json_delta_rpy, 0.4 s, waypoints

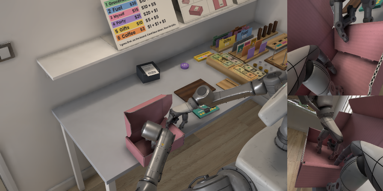R 630 -107 53, -4 36 -93, 47 83 30, 27, tips 14 23 134, 17 86 135, 7 46 77, -11 43 68. L 642 21 19, 0 0 -100, -85 53 -1, 20, tips 14 -26 134, 16 -76 136, 7 -47 80, -11 -43 71. Base. Camera -199 664 1198, 63 -45 -63, -60 -80 -3

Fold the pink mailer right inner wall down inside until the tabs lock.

{"right": {"position": {"x": 7.7, "y": 0.2, "z": 1.3}, "rotation": {"roll": 3.3, "pitch": 7.1, "yaw": -15.7}, "grip": 0.27, "thumb": {"thumb_x": -0.4, "thumb_y": -1.0, "thumb_z": 0.3}, "index": {"index_x": -2.1, "index_y": -1.0, "index_z": -0.2}, "middle": {"middle_x": -1.0, "middle_y": 0.5, "middle_z": 3.7}, "ring": {"ring_x": 0.0, "ring_y": 0.3, "ring_z": 2.2}}, "left": {"position": {"x": -2.5, "y": 4.1, "z": -23.5}, "rotation": {"roll": 0.1, "pitch": 0.2, "yaw": 0.2}, "grip": 0.29, "thumb": {"thumb_x": -2.0, "thumb_y": 9.0, "thumb_z": -0.1}, "index": {"index_x": 0.0, "index_y": -3.3, "index_z": 0.8}, "middle": {"middle_x": -0.1, "middle_y": 0.4, "middle_z": 0.0}, "ring": {"ring_x": 0.0, "ring_y": 0.3, "ring_z": 0.3}}, "base": {"forward": -0.2, "left": 0.0, "turn_left": 0.0}}
